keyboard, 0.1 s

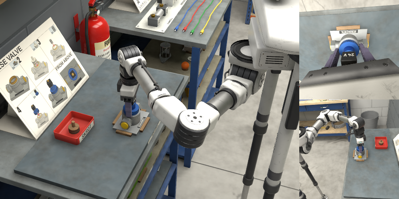R -67 1028 1250, 0 100 0, -19 0 -98, 61. Base. Camera 1997, 0 62 78, 100 0 0

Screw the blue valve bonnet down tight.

> z13
